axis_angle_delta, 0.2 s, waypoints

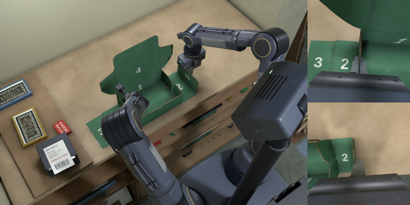R 511 -206 65, 0 -1 -100, 2 -100 1, 0. L 515 115 18, 46 0 -89, 0 -100 0, 3. Base. Camera -182 433 1239, 46 -30 -83, -55 -83 -1

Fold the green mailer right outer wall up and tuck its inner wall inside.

right position: 0.0 2.3 -1.0; rotation: 0.91 -0.31 0.26 0.7; gripper: 0.0
left position: -0.2 0.4 -1.7; rotation: 0.40 0.62 -0.68 0.9; gripper: 0.0
